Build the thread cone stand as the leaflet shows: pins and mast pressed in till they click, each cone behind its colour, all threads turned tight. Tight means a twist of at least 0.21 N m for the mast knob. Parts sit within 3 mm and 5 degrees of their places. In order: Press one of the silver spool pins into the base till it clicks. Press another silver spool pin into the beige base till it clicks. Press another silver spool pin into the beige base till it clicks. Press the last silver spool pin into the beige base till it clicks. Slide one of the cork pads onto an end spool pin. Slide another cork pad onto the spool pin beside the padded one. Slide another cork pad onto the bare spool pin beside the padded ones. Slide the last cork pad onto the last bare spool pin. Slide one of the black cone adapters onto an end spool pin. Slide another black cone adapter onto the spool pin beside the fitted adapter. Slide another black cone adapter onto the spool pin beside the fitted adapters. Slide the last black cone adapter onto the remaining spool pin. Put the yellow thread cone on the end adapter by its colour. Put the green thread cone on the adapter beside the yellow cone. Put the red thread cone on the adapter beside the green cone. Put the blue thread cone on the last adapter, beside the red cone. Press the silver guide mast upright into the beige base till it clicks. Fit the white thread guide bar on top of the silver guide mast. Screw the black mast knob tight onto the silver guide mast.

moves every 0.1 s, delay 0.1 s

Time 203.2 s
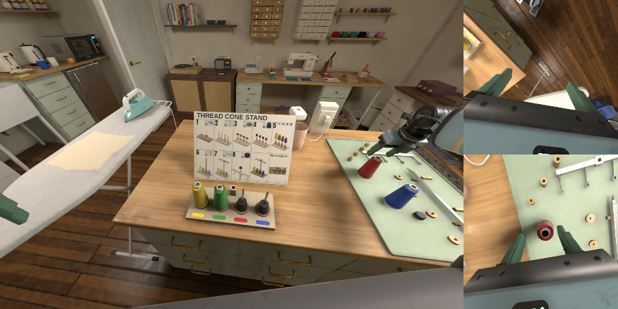C542 R651610370504594534599500487064e626548279 L392570273500600500414500448110e352546216

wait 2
R501501500
R502504500
R504514500
R505525500
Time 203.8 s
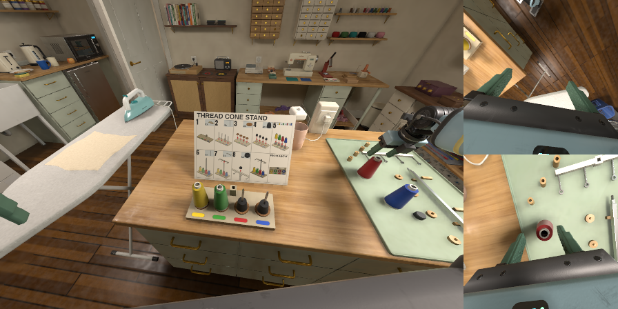C542 R652611370505594534599500487064e626548279 L392570273500600500414500448110e352546216

R504530500
R501528500500500500460
R499518500500500500460
R500507500500500500460
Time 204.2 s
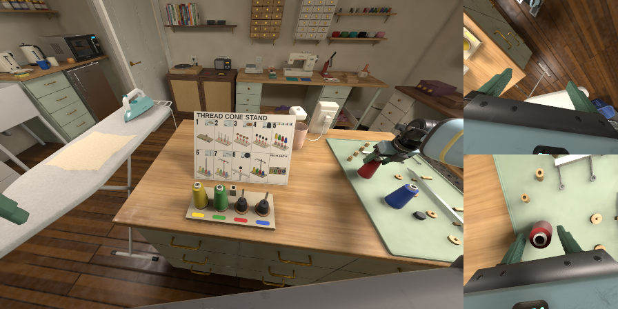C542 R654623370505594534599500487058e624554281 L392570273500600500414500448110e351546216

R500501500500500500460
R500501500500500500490
R500501500500500500490
R500501500500500500490
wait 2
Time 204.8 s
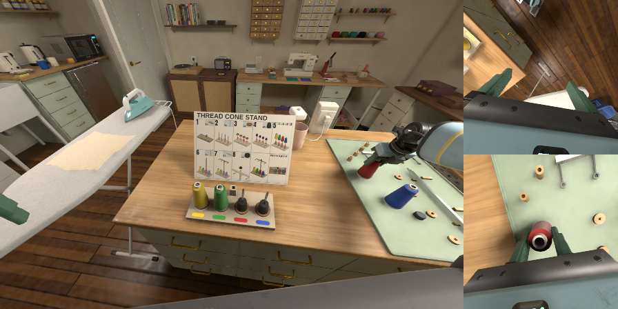C542 R654625370505594534599500487042e624555282 L392570273500600500414500448110e352546216

hold
R500499500
R498496499e502494499
R490489497e507486491
R480482494
R467481489
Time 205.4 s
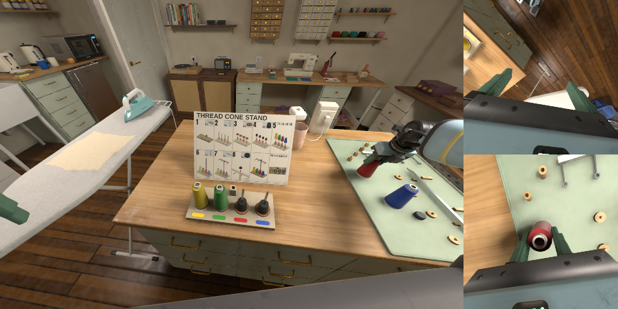C542 R650622369505594534599500487042e625552280 L392570273500600500414500448110e351546216

R457483487
R453485486500500500500
R452485485
R452485485500500500500
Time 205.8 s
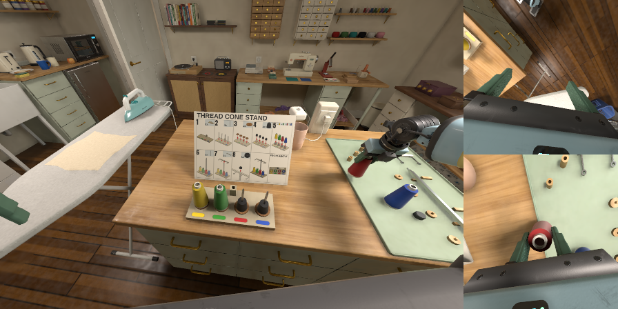C542 R631615363505594534599500487042e631545271 L392570273500600500414500448110e351546216

R452486486e503492493
R451486486e500490498
R451486486500500500500
R451486486
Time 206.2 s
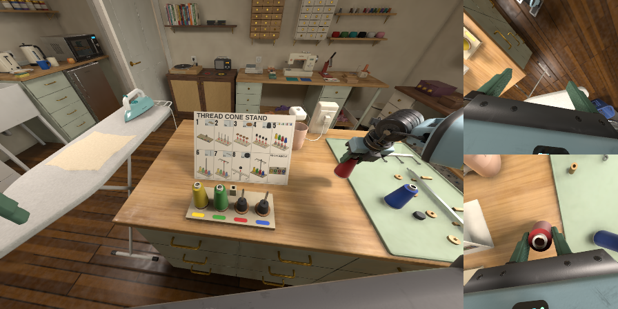C542 R610608357505594534599500487042e633542268 L392570273500600500414500448110e351546216

R452486485
R452486486
R452486486e490488513
R451486486e487486516
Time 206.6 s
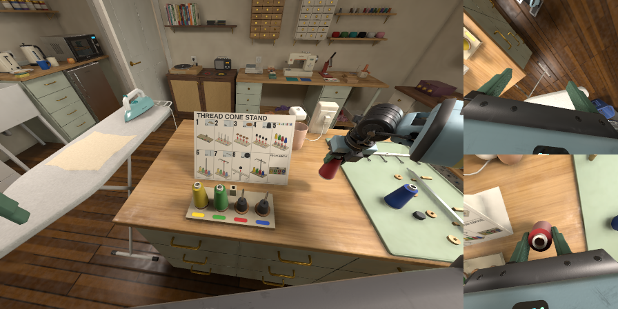C542 R588602351505594534599500487042e631539271 L392570273500600500414500448110e351546216

R451486486500500500500e485487518
R451487486e483486519
R452486486e481484519
R452486486e477485521
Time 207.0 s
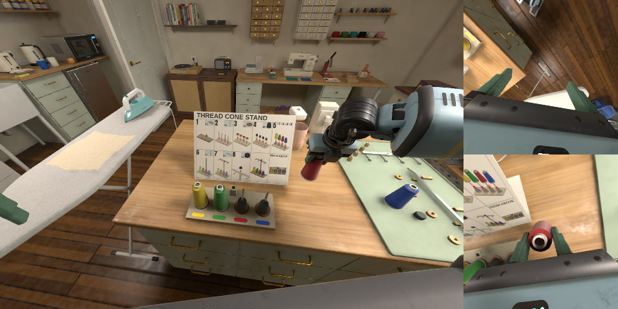C542 R566596344505594534599500487042e624533278 L392570273500600500414500448110e352546216

R451486486e474485522
R451486485500500500500e471482521
R452486486e467483521
R452485486e466483519
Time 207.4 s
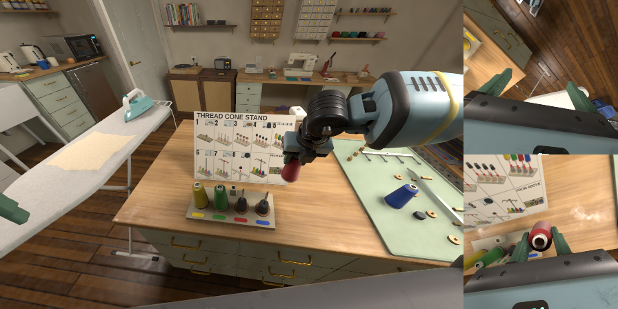C542 R545590338505594534599500487042e613526288 L392570273500600500414500448110e352546216

R451487486500500501500e464484518
R451486486
R452489485
R453491487
